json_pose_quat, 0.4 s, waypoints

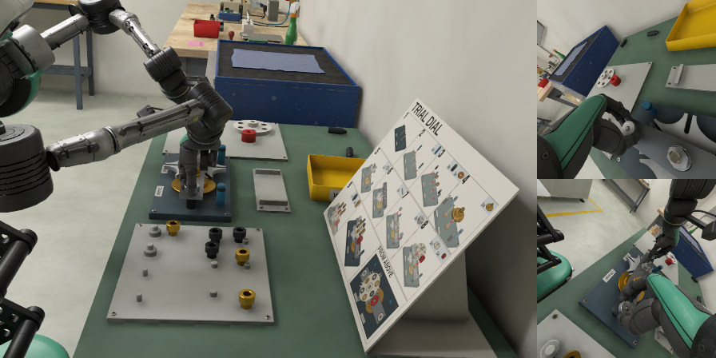R 542 -85 54, -1 -1 -100, -14 99 0, 20, tips 14 29 124, 24 61 125, 7 67 125, -10 41 57, -22 41 52. L 550 172 55, 0 0 -100, -64 -77 0, 20, tips 22 -29 124, 23 -64 125, 6 -64 125, -10 -41 57, -22 -41 51. Base. Camera 576 -1061 505, 11 91 -40, 99 -8 9
{"right": {"position": [0.542, -0.085, 0.054], "rotation": [0.007, 0.071, -0.997, 0.002], "gripper": 0.020, "thumb": [0.014, 0.029, 0.124], "index": [0.024, 0.061, 0.125], "middle": [0.007, 0.067, 0.125], "ring": [-0.010, 0.041, 0.057], "little": [-0.022, 0.041, 0.052]}, "left": {"position": [0.550, 0.172, 0.055], "rotation": [0.001, -0.941, 0.338, 0.000], "gripper": 0.020, "thumb": [0.022, -0.029, 0.124], "index": [0.023, -0.064, 0.125], "middle": [0.006, -0.064, 0.125], "ring": [-0.010, -0.041, 0.057], "little": [-0.022, -0.041, 0.051]}, "base": [0.000, 0.000, 0.000]}

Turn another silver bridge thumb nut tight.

{"right": {"position": [0.544, -0.083, 0.054], "rotation": [0.005, -0.060, -0.998, 0.003], "gripper": 0.005, "thumb": [0.021, 0.057, 0.113], "index": [0.022, 0.052, 0.122], "middle": [0.006, 0.052, 0.120], "ring": [-0.011, 0.042, 0.056], "little": [-0.022, 0.042, 0.051]}, "left": {"rotation": [0.001, -0.890, 0.457, 0.001], "gripper": 0.003, "thumb": [0.013, -0.056, 0.114], "index": [0.022, -0.051, 0.121], "middle": [0.006, -0.052, 0.120], "ring": [-0.010, -0.043, 0.056], "little": [-0.021, -0.041, 0.051]}}
